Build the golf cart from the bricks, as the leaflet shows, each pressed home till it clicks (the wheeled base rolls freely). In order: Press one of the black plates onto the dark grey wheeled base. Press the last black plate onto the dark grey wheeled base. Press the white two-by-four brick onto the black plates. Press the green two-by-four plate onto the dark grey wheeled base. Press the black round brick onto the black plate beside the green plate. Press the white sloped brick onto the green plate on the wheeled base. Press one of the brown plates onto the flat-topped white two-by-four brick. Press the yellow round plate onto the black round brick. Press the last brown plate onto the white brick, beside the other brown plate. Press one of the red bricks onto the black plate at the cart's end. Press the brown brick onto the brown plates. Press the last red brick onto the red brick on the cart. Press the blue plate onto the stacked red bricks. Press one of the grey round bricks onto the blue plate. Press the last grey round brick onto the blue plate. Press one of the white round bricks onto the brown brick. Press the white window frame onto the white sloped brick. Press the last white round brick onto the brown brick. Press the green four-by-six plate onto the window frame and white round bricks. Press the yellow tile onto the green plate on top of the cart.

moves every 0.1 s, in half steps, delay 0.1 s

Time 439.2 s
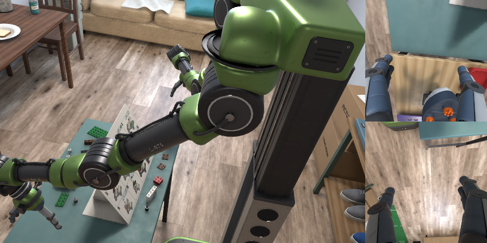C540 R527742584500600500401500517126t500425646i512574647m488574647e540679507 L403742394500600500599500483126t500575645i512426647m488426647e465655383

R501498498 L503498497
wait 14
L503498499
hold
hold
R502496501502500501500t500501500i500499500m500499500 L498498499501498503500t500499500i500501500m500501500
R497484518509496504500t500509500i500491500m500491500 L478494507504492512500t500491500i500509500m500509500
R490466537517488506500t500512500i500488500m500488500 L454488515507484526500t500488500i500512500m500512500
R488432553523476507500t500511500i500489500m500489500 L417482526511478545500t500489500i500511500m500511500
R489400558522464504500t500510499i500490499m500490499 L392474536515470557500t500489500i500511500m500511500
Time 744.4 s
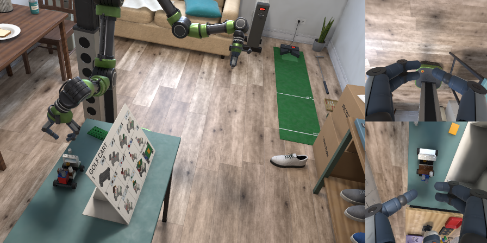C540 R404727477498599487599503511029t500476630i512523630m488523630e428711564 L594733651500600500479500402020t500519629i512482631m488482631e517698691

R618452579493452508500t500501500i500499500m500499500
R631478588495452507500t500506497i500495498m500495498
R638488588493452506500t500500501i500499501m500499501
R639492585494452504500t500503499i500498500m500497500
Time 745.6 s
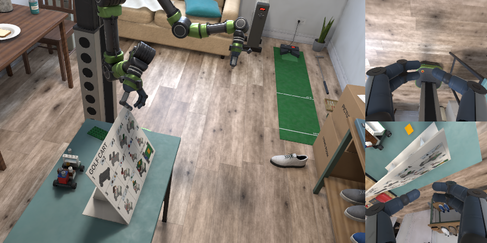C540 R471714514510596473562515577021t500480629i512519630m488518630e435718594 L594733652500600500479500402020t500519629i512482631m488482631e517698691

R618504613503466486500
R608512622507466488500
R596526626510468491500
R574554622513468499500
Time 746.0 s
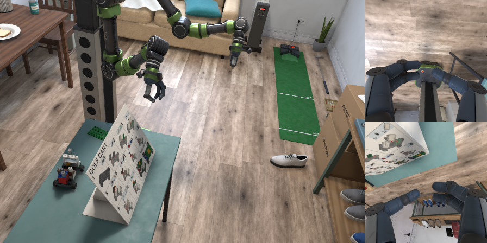C540 R493714533521595476546512588021t500480629i512519630m488518630e433718598 L594733652500600500479500402020t500519629i512482631m488482631e517698691

R547582612516470508500
R506610592519472524500
R471626572521476536500
R453636551520478538500
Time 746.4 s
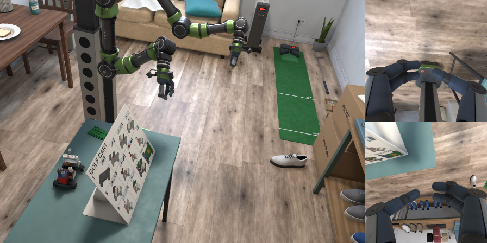C540 R502726552520597487530506595021t500480629i512519630m488518630e427718601 L594733652500600500479500402020t500519629i512482631m488482631e517698691

R454634536518480532500
R470616523512486519500
R485590511507492509500
R494554504
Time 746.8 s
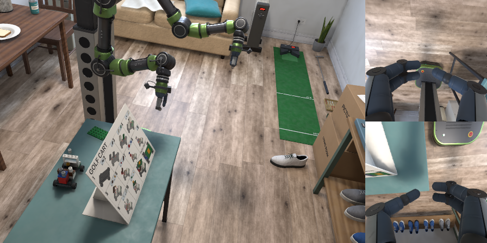C540 R495748559501600499517501599021t500480629i512519630m488518630e419718603 L594733652500600500479500402020t500519629i512482631m488482631e517698691

R497526501
hold
hold
hold
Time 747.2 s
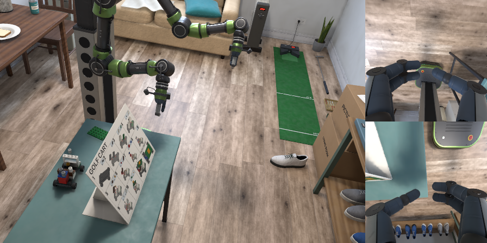C540 R495756560500600500516500599021t500480629i512519630m488518630e417717604 L594733652500600500479500402020t500519629i512482631m488482631e517698691

R497498501
hold
hold
R498498499
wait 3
B499500499
B491503491
R497500501 B477509478
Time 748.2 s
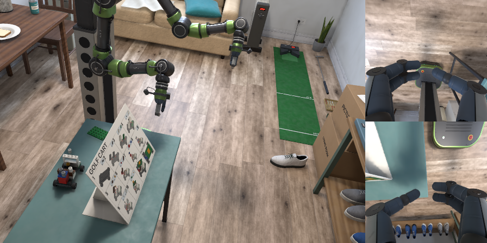C540 R495755560500600500516500599021t500480629i512519630m488518630e417717604 L594733652500600500479500402020t500519629i512482631m488482631e517698691

B464515465
B456518457
B455519456
B461516462
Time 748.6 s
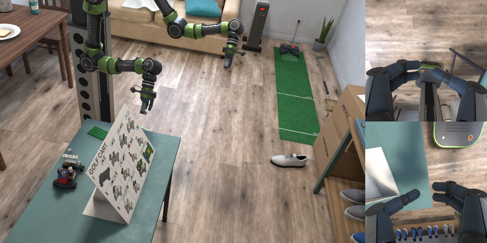C540 R473756562500600501525500597021t500480629i512519630m488518630e400717614 L582733645500600500470500405020t500519629i512482631m488482631e507698691

B474511474
B489504489
hold
hold
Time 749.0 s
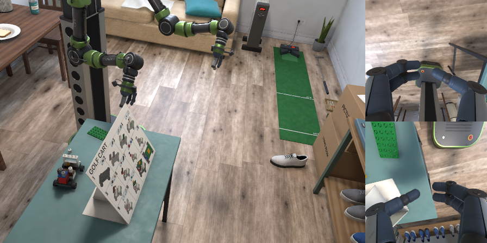C540 R454755568501600500533500594021t500480629i512519630m488518630e387717624 L568732642501600500463500407020t500519629i512482631m488482631e500697692

hold
hold
hold
hold
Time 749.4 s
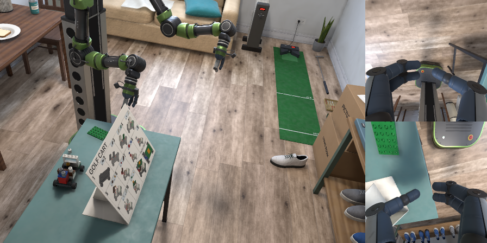C540 R456756566500600500533500595021t500480629i512519630m488518630e387717624 L571733640500600500463500407020t500519629i512482631m488482631e500698692

hold
hold
hold
hold
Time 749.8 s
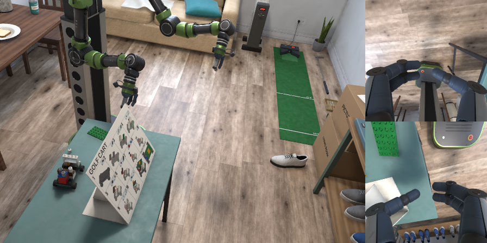C540 R456756567500600500533500595021t500480629i512519630m488518630e387717624 L570733641500600500463500407020t500519629i512482631m488482631e500698692

hold
hold
B495499494
B482496479
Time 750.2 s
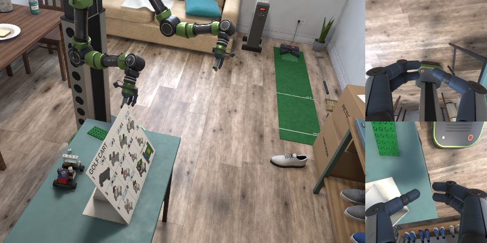C540 R456756567500600500533500595021t500480629i512519630m488518630e387717624 L570733641500600500463500407020t500519629i512482631m488482631e500698692

B467493462
B458491451
B457490451
B465492460
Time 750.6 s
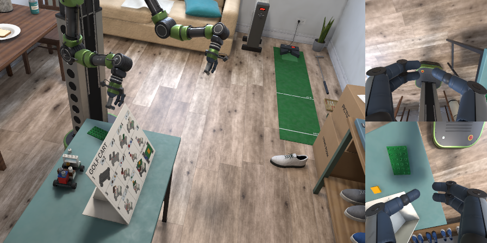C540 R434756565500600500542500591021t500480629i512519630m488518630e370717629 L555734627500600500454500411020t500519629i512482631m488482631e489698686

B480496477
hold
hold
hold
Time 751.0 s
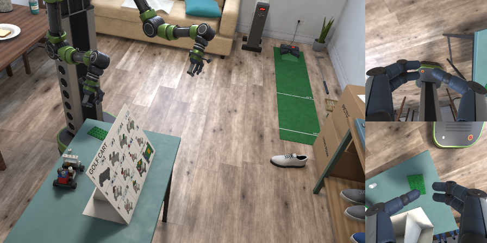C540 R413755566501600500549499587021t500480629i512519630m488518630e357717634 L538732619501600500447500415020t500519629i512482631m488482631e480697681

hold
hold
hold
hold
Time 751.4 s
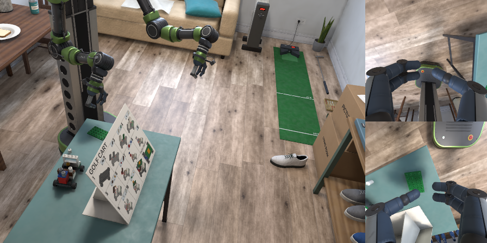C540 R416756566500600500549500587021t500480629i512519630m488518630e357717634 L541733618500600500447500415020t500519629i512482631m488482631e481698682

hold
hold
hold
hold
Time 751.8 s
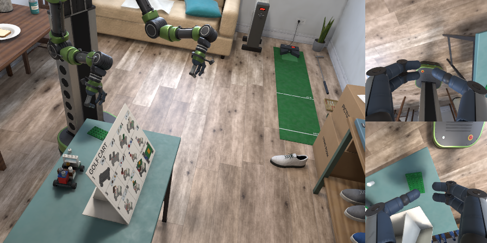C540 R415756566500600500549500587021t500480629i512519630m488518630e357717634 L540733618500600500447500415020t500519629i512482631m488482631e481697681

hold
R497500501
R500508500e503510497 L499508502e503506499
R500518500e503520497 L500520500e503518499
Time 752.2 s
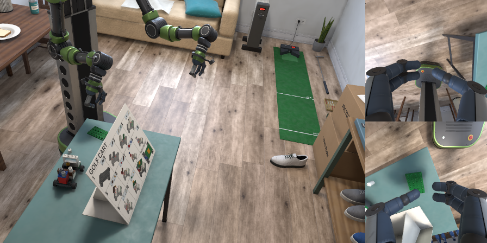C540 R415756566500600500549500587021t500480629i512519630m488518630e357717634 L540733618500600500447500415020t500519629i512482631m488482631e480698682

R500524500e503526499 L500524500e503524499
R499516502e503520499 L499516502
hold
hold
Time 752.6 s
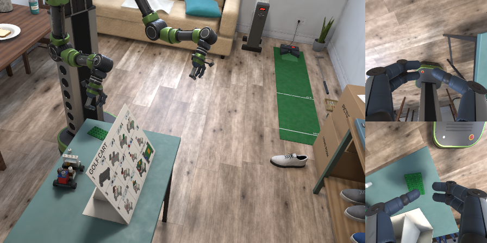C540 R415759566500600500549500587021t500480629i512519630m488518630e357721634 L541737618500600500447500415020t500519629i512482631m488482631e481701681

L497498501
R497500501
hold
hold
R490506481500498500500
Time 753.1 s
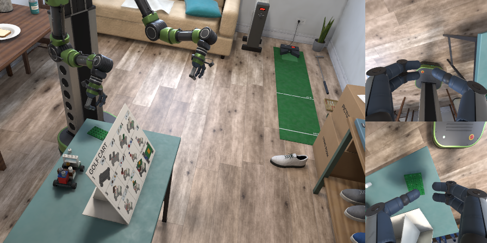C540 R415759566500600500549500587021t500480629i512519630m488518630e357721634 L540737618500600500447500415020t500519629i512482631m488482631e481701681

R480512456501494498500
R468522421503488497500
R456530396505482498500
R449538376505476498500
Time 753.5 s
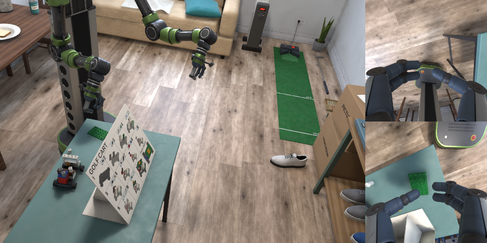C540 R413761560501600501546498589021t500480629i512519630m488518630e359721634 L540737618500600500447500415020t500519629i512482631m488482631e481701681

R445542368505472498500
R444542365505470498500
R441540367505470498500
R441538373505474498500
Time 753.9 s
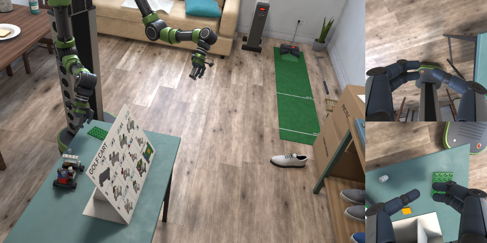C540 R404768538502600507532493595021t500480629i512519630m488518630e368722626 L541737618500600500447500415020t500519629i512482631m488482631e481701681

R446538383503478497500
R456536408501484498500
R468534437500490500500
R481524465
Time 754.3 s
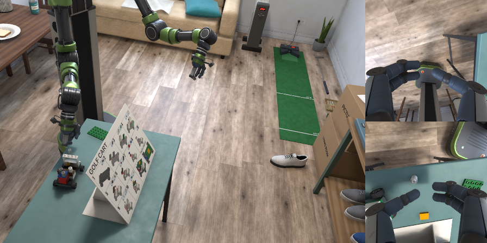C540 R395775518502599511518489598021t500480629i512519630m488518630e372721612 L540737618500600500447500415020t500519629i512482631m488482631e481701681

R492514486
R497508497
hold
hold
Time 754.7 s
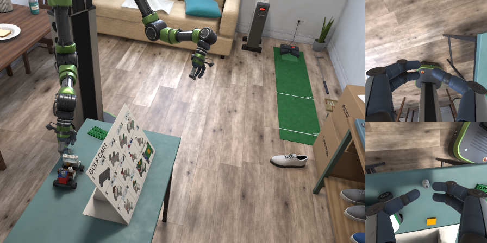C540 R393779513502599511516489598021t500480629i512519630m488518630e373721608 L540737618500600500447500415020t500519629i512482631m488482631e481701681

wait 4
R501498503
hold
hold
hold
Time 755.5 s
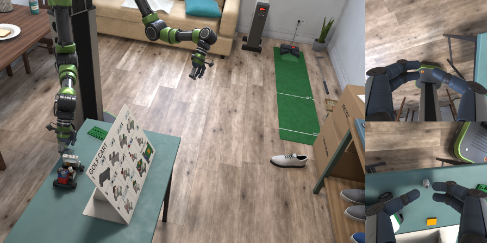C540 R393779513502599510516489598021t500480629i512519630m488518630e373721608 L540737618500600500447500415020t500519629i512482631m488482631e481701681

R499510504
R499522504
R499528504
R497528501
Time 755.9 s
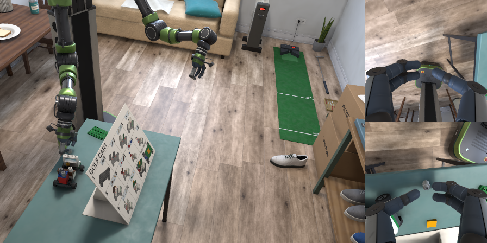C540 R393782513502599511516489598021t500480629i512519630m488518630e373721609 L540737618500600500447500415020t500519629i512482631m488482631e481701681

R497522501
R499516502
R499508502
hold
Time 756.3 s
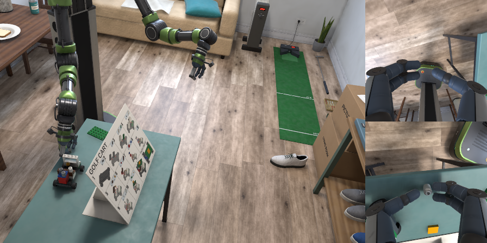C540 R393786513502599511516489598021t500480629i512519630m488518630e373721608 L540737618500600500447500415020t500519629i512482631m488482631e481701681

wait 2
Rt500505500i500495500m500495500
hold
Rt500505500
Rt500505500i500495500m500495500
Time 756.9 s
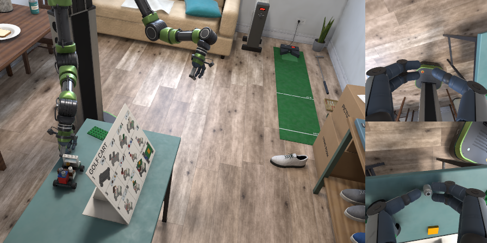C540 R393786513502599510516489598015t500484629i512516630m488516630e373721608 L540737618500600500447500415020t500519629i512482631m488482631e481701681

Rt500505500i500495500m500495500
Rt500505500i500495500m500495500
Rt500501500i500500499m500500499
Rt500502498i500499499m500499499
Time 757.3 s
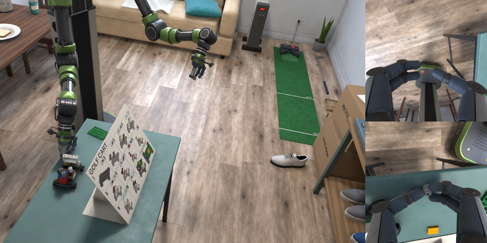C540 R393786513502599510516489598007t500488630i512512631m488511631e373721608 L540737618500600500447500415020t500519629i512482631m488482631e481701681

hold
Rt500503498i500497499m500497499
hold
hold
